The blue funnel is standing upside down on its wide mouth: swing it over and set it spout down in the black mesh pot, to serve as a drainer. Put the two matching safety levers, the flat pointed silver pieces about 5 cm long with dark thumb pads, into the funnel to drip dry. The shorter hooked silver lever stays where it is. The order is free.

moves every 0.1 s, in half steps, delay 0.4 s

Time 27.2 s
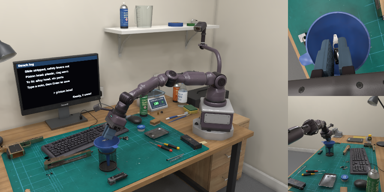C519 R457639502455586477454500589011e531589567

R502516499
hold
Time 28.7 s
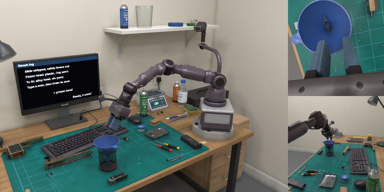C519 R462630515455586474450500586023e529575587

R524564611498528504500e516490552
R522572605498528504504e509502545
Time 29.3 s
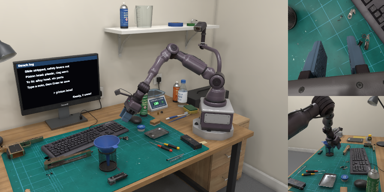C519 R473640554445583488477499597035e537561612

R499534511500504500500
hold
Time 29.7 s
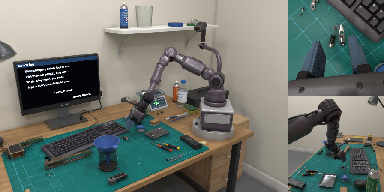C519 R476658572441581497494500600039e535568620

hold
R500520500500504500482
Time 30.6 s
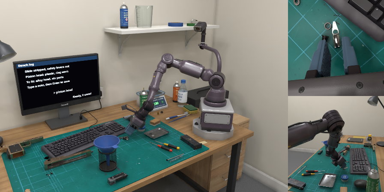C519 R475669573441581500500500600021e532577619

R492502499
hold
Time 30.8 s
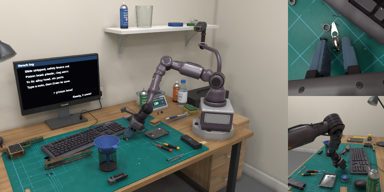C519 R474672573441581500500500600021e531580619

hold
R498500501500502500478
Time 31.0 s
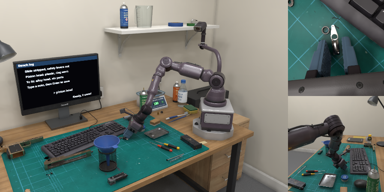C519 R473673573441581500500500600021e530581618

hold
hold
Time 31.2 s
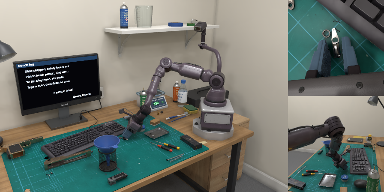C519 R472674573441581500500500600021e530582619

hold
hold
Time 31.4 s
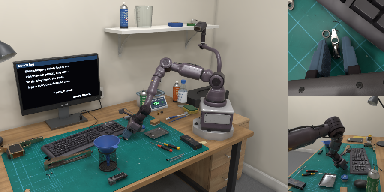C519 R472674573441581500500500600022e530582619

hold
R502480493
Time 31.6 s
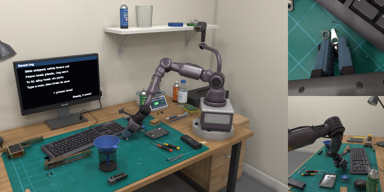C519 R472674573441581500501500600011e530582619

R503458485
R497434463
R493418440e507450465
R490414424501500502500e505458456
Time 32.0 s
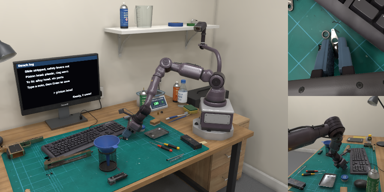C519 R472673573441581500501500600011e530582618

R488420415500498503500e502468451
R484428411e500480445
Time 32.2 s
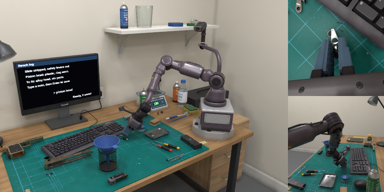C519 R472668571441581500501500600011e531579618

R483432407498500501500e496490440
R482438402e496500434
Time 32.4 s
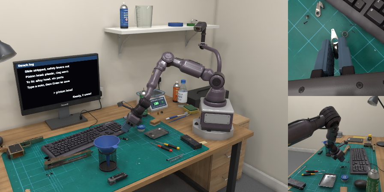C519 R471658563441581500501500600011e531573614

R481446398500500503500e495510427
R481454395e495522420
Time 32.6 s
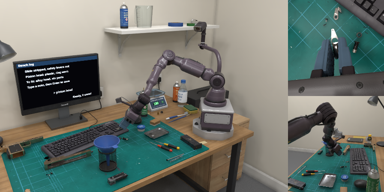C519 R469649554440580500500500600011e532570608

R480464394500500503500e498532412
R478478389e503544400
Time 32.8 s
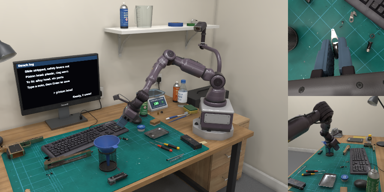C519 R467642543440580500500500600011e531568602

R478494392500498503500e511556393
R484510414e515558408
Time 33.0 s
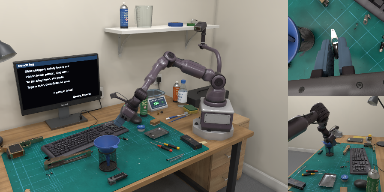C519 R465637532440580500500500600011e531569594

R489518441
R492514470
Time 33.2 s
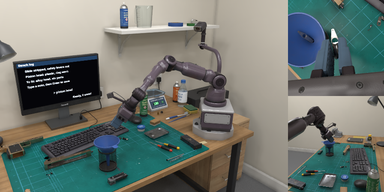C519 R463633520439580500500500600011e530573584

hold
hold
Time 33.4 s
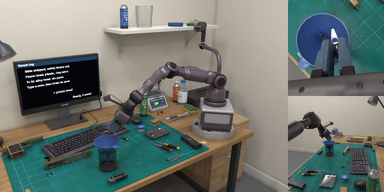C519 R461633508439579500500500600011e532579572

hold
hold
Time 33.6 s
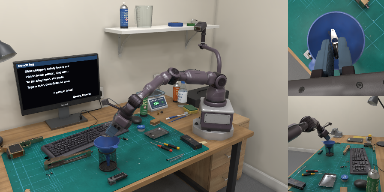C519 R460635503439579500500500600011e534585564

R494514500
R489530499
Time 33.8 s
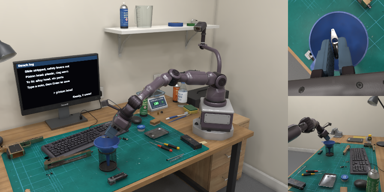C519 R460635503439579500499500600011e534586562

R492544499
R494548500
R497540500
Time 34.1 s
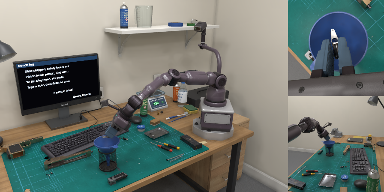C519 R460635503439579500499500600011e534586563

R498526501500500500512
R500512500
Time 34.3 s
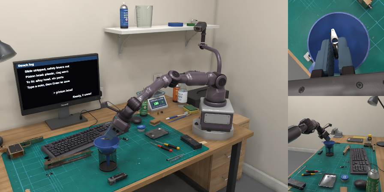C519 R458638503439579500499500600011e534588561

R500504500
hold
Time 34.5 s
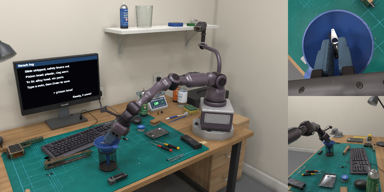C519 R458644503439579500499500600011e534592560

hold
hold
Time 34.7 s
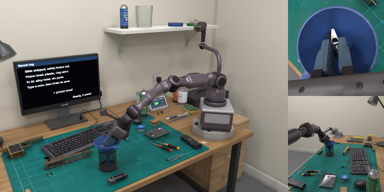C519 R458647503439579500499500600018e534594560

R511468504
R522432510500500500525
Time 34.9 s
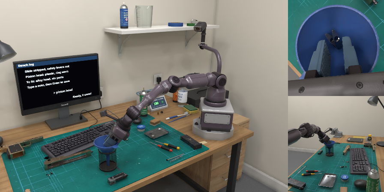C519 R458647503439579500499500600023e535594560

R538404526e488408560
R550396536500500500535e496400572
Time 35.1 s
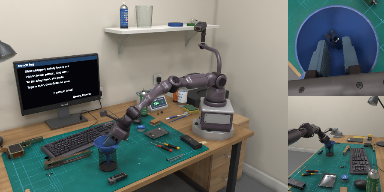C519 R458647503439579500499500600023e535594560

R546408535e505416561
R535436525
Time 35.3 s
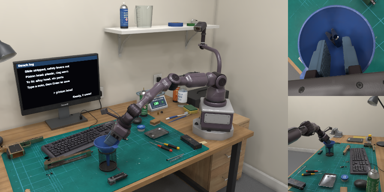C519 R459642503439579500499500600024e534591561

R520466514
hold
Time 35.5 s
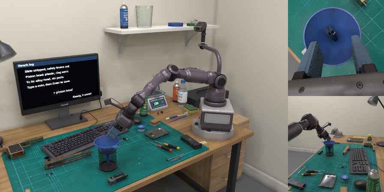C519 R464632506438579499499500600057e533581567

hold
hold
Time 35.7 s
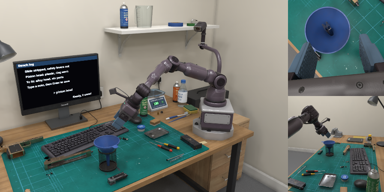C519 R469622510438579499499500600070e533571574

hold
hold
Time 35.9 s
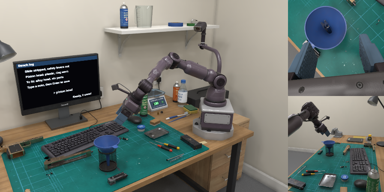C519 R470620511438579499499500600070e534568577

hold
hold
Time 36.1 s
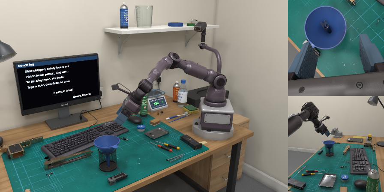C519 R470620511438579500499500600070e534568577

hold
hold
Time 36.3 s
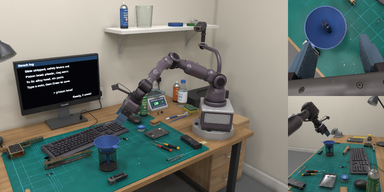C519 R470620511438579500499500600070e534568577

hold
hold
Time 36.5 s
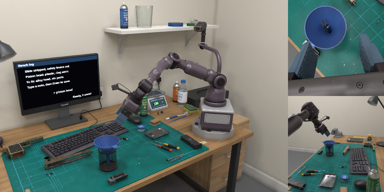C519 R470620511438579500499500600070e534568577

hold
hold
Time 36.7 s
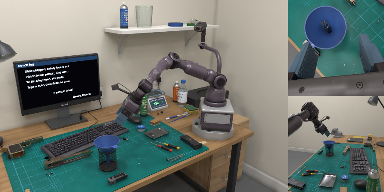C519 R470620511438579500499500600070e534568577

done
